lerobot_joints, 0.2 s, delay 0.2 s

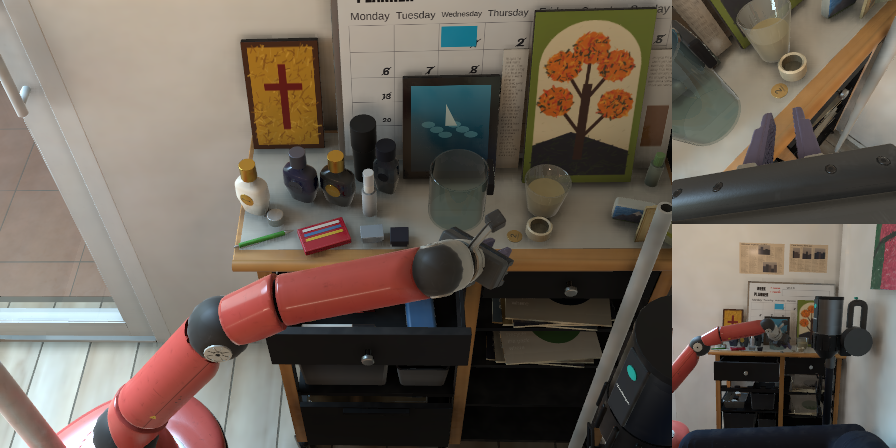R joints 33 31 -8 48 44 66 -51, 679 -316 889, 79 10 -61, 12 -99 0, 22. Torso joints 177. Camera -19 -780 1969, 39 50 -77, 74 -67 -6
{"j1.pos": 33.4, "j2.pos": 30.9, "j3.pos": -8.4, "j4.pos": 47.7, "j5.pos": 44.0, "j6.pos": 65.6, "j7.pos": -51.3, "grip.pos": 20, "t1.pos": 176.9}

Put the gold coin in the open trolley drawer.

{"j1.pos": 32.4, "j2.pos": 29.4, "j3.pos": -7.7, "j4.pos": 52.1, "j5.pos": 45.8, "j6.pos": 58.6, "j7.pos": -52.6, "grip.pos": 31, "t1.pos": 176.9}
